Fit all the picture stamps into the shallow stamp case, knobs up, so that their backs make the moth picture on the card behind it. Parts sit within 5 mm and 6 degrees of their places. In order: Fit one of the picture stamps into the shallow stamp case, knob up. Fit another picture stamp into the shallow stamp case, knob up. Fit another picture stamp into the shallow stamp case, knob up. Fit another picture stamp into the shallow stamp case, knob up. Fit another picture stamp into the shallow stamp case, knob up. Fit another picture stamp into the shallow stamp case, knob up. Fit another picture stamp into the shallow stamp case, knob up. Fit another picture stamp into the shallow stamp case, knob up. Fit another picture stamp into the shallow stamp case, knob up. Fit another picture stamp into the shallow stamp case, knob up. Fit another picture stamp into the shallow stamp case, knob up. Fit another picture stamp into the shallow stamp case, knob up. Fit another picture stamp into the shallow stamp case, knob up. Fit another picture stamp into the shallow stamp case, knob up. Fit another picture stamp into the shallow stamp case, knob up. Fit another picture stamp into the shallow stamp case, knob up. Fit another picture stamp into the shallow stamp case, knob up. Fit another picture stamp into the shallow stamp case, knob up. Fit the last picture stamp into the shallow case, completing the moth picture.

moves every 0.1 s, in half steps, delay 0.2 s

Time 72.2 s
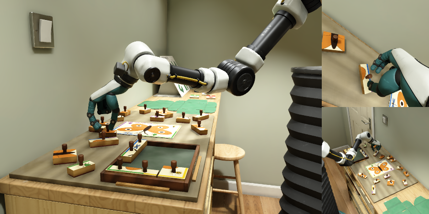C511 R459552444500600500403500524026t515526624i523567625m506568625r490540566l479539559e558517466

R504520499
R504524499m500495500
R504518499t500503500i500496500m500495500
R502508500m500495500
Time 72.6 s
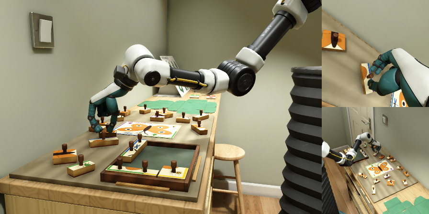C511 R459555444500600500403500524019t515530624i524564625m506564625r490540566l479539559e558518465

Rt500503500i500496500m500495500
Rt500503500i500496500m500495500
Rt500503500i500496500m500495500
Rt500503500i500496500m500495499
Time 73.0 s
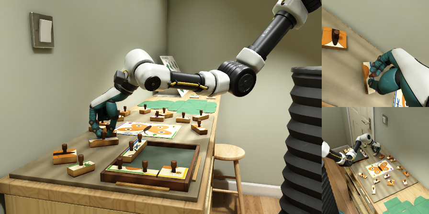C511 R459557444500600500403500524012t515532624i524560625m506558625r490540566l479539559e559518465

Rt500503500i500496500m500495499
Rt499499500i500495500m501500500
R504494499t500503499i500499499m500499499
R502484500t500508497i499498498m500498498r500500498l500500498
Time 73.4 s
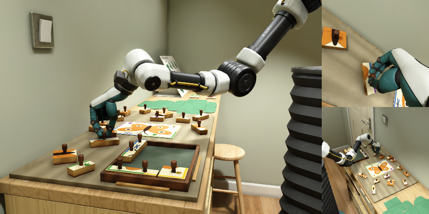C511 R459557444500600500403500524005t516534624i524556626m506553625r490540566l479539559e559518465

R502470500t501511497m500496498r500500497
R504450499t501507498i499498499m500498499l501500497
R510438498500502500500i499496499m500498499r500500497
R523436494500508500500m500497499r500500497l501501498
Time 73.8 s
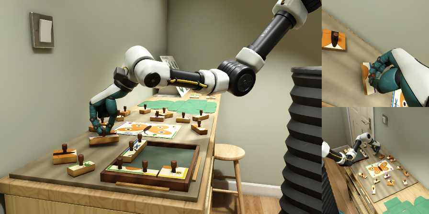C511 R459554444500600500403500524004t516536623i524557625m506553624r490540564l479540558e558518465

R543444488500516500500l500500498
R571464479500528502500t500506498i499495498r500500497l500500498
R595482474502538502500t500508498l500500498
R616494469502546502500t500509497i499494498m499496498r500501497l500501498
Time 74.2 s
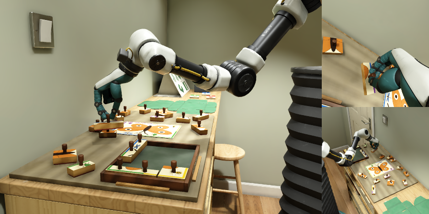C511 R465543442500600500405500531004t516536624i524557625m507553625r490540561l479540555e559518465

R624496465500548502500l500501498
R620498466500548502500l500501498
R607500472500542502500m500497499r499501498
R582504479502534500500
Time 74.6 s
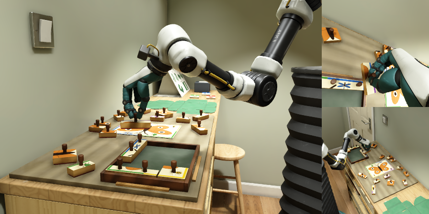C511 R486542436498600501419498558002t516537623i524557625m506552624r490541558l479541552e572525456

R556512486502524500500
R531524492i498493498r500502499l500501499
R515534495500504500500
R504530499
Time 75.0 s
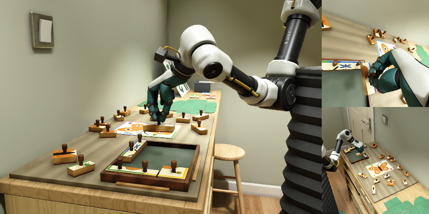C511 R501543433497600502433497574002t516537623i524557625m506551624r490542556l478541551e583527448

R502524500
R502512500
hold
hold
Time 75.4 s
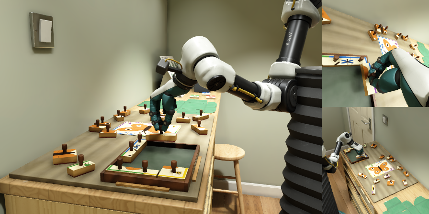C511 R501550433497600502433497574002t516537623i524557626m506551624r490543556l478542550e586529448

hold
R502498500500500502500t501509498i498492497m500499500
R502500502503500508500
R504502501503502508500
R504504501
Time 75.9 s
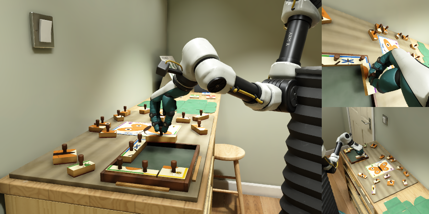C511 R501550433496600502433496574002t516537624i523557626m506551624r490543556l478542550e587529448

R502504500500500502500
R502506500
R502506500
R502506500
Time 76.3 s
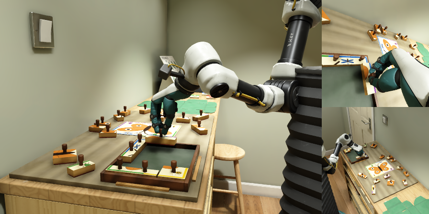C511 R501551433493600503434493574002t516537624i523557626m506551625r490543556l478542550e589529449

R500506500
R501508504
R499508506
R499508504
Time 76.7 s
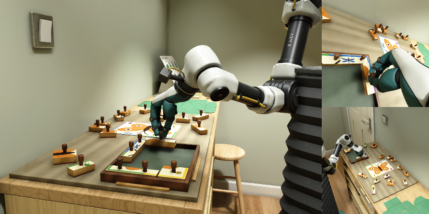C511 R501553433493600503433493574002t516537624i523557626m506551625r490543556l478542550e589530449

R500506502
R502504500
hold
hold
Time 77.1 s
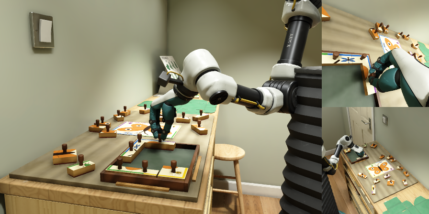C511 R501555434493600503434493574002t516537624i523557626m506551625r490543556l478542550e589530450

Rt500507498i499493498
Rt500502499i500498499m500499500
Rt500499500i500501500m500501500
Rt500497500i500503500m500504500
Rt500495500i500505500m500506500
Rt500488500i500511499m500516500r500498504l500498503
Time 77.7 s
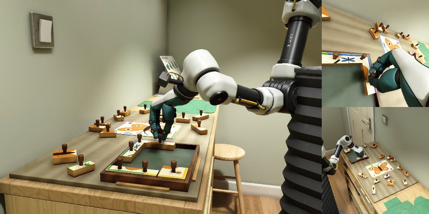C511 R501556434493600503434493574003t516536624i524558626m506551625r490543556l478542550e589530450

Rt500492500i500508499m500515500
Ri500505500m500510501r500498507l501498506
Rr500500504l501499503
Rr500500503
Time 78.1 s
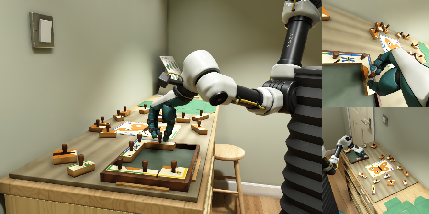C511 R501556434493600503434493574020t515528624i524565625m506561624r490542557l478541552e589530451

R502494500r500500502l500500502
R502484500497500492500r500500502
R500472500494500487500r500500502
R498460500494500489500r500500502l500500502
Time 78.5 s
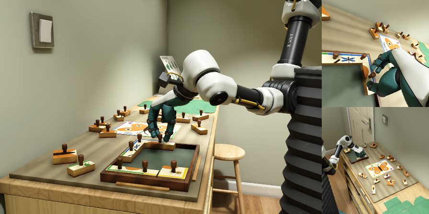C511 R501556434493600503434493574027t515526624i524568625m506568625r490541563l479540556e589530450

R500458500
R502470500r500499501
R504484497l501500501
hold
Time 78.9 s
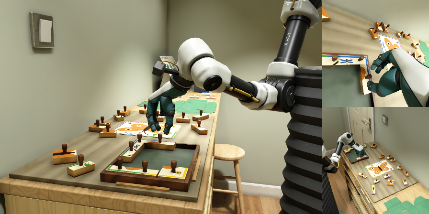C511 R501551434500600500433500574027t515526624i524568625m506568625r490541565l478539559e585529450

hold
hold
B497498498
B489494491
B478489480
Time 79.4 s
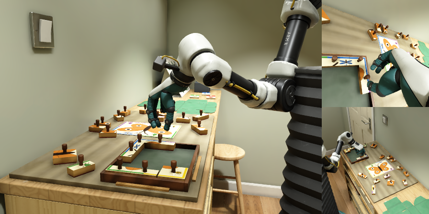C511 R501548434500600500433500574027t515526624i524568625m506568625r490540566l479539560e584528449

B467484470
B459481463
B455479460
B457480462
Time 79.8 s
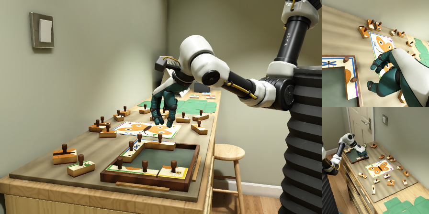C511 R503549444500600501436500577027t515526624i524568625m506568625r490540566l479539560e589529460

B464483467
B472487474
B485493485
hold
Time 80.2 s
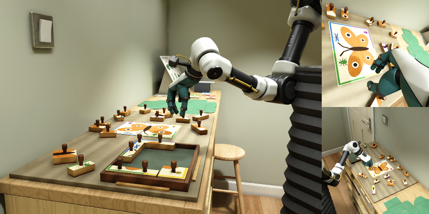C511 R516548481500600500446500584027t515526624i524568625m506568625r490540566l479539560e600528482

hold
hold
hold
R505496507
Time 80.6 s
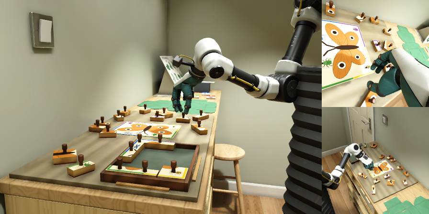C511 R519548487500600500448500585027t515526624i524568625m506568625r490540566l479539560e603528486

hold
hold
hold
hold
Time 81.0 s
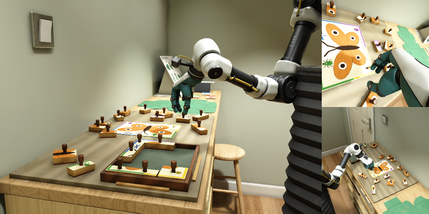C511 R518548487500600500448500585027t515526624i524568625m506568625r490540566l479539560e603528487

R502498500500498500500
R501498504500494500500
R500498510500482500500
R497496517500466500500
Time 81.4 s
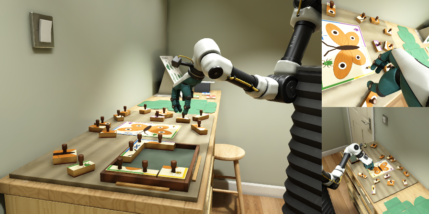C511 R518548487500600500448500585027t515526624i524568625m506568625r490540566l479539560e603528487

R495496527500446500500
R493496538500430500500
R490498545500418502500
R489498549500414502500
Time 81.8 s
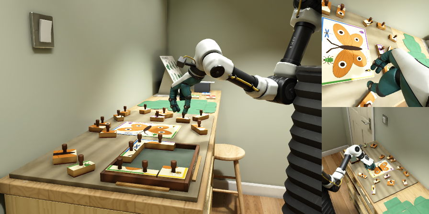C511 R517548490500600500431500573027t515526624i524568625m506568625r490540566l479539560e606530493

R487496551500412500500
R487494551500412500500
R487496551498412500500
R489496551498416500500
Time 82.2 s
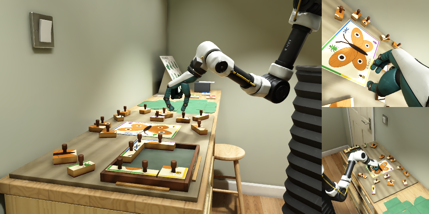C511 R515549499500600501403500524027t515526624i524568625m506568625r490540566l479539560e608531520

R487496551498416500500
R487496551498420498500
R485498554500424498500
R483496552500432500500
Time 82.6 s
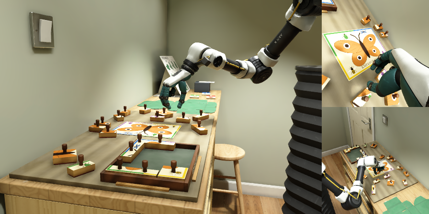C511 R512548509500600501406500466027t515526624i524568625m506568625r490540566l479539560e605512556

R483496552498436500500
R483494552498436500500
R484496556500434500500
R484498558500432500500
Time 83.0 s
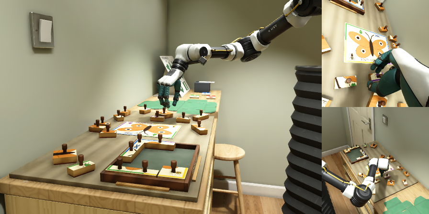C511 R509549520500600501433501426027t515526624i524568625m506568625r490540566l479539560e597492570

R483500562500430500500
R486506555498438500500
R488512545500450500500
R495514527502468500500
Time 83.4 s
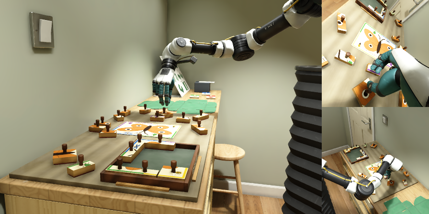C511 R505549532500600501471500404027t515526624i524568625m506568625r490540566l479539560e589493563

R500510512502482500500
R503506504
hold
hold
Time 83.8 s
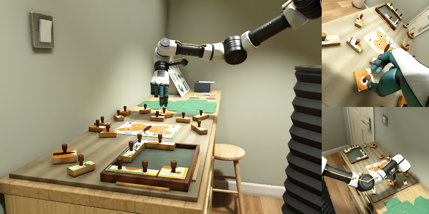C511 R503552539500600500496500400027t515526624i524568625m506568625r490540566l479539560e579495553

hold
R504498499i500499500m500499500
R504508501t500504500i500495500m500495500
R504518501
R504520499i500495500m500495500
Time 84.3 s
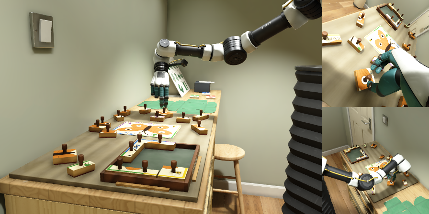C511 R503552539500600500497500400027t515526624i524568625m506568625r490540566l479539560e579496552

R504516499t499503500i500495500m500495500
R504508497t499503500i500495500m500495500
Rt500503500i500494500m500495500
Rt500504501i500494500m500495500
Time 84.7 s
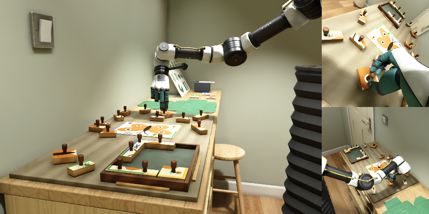C511 R503556539500600500497500400017t515530624i524562626m506561626r490540566l479539560e579497551

Ri500494500m500495500
Rt500504500i500494500m500494500
Rt500503499i499497499m500499499
Rt501507497m500498498l500500499
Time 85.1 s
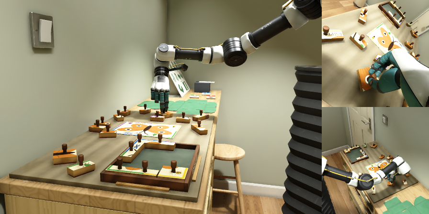C511 R503557539500600500497500400007t515533625i524555626m506555626r490540566l479539560e578497550

R502494500t501512496i498497498m500497497r500500497l500500497
R502484500t501513496i499495498m500495498
R504468497i499494498m500494498r500500497
R504450497i499493497m500494497r500500497l501501498
